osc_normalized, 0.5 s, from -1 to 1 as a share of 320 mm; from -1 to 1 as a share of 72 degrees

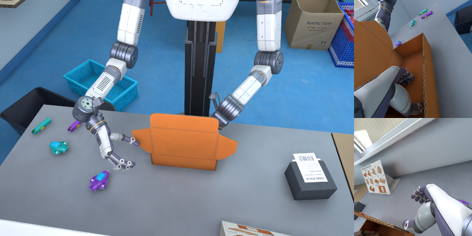R 626 -168 897, -8 86 -50, 99 1 -14, 60, tips 15 9 124, 21 84 125, 4 85 125, -12 85 121, -27 87 109. L 478 42 777, 1 0 -100, -47 88 -1, 63, tips 17 -7 124, 21 -86 125, 4 -84 125, -13 -87 122, -27 -89 109. Base. Camera 1093 57 1608, -67 -11 -74, -14 99 -1

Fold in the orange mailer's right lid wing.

[-0.091, 0.005, -0.007, 0.000, 0.000, 0.000, -0.27, -0.003, 0.000, 0.000, 0.000, 0.000, 0.000, 0.000, 0.000, 0.000, 0.000, 0.000, 0.000, 0.000, 0.000, 0.000, 0.000, 0.000, 0.000, 0.000, 0.000, 0.000, -0.31, 0.000, 0.000, 0.000, 0.000, 0.000, 0.000, 0.000, 0.000, 0.000, 0.000, 0.000, 0.000, 0.000, 0.000, 0.000, 0.000, 0.000, 0.000]
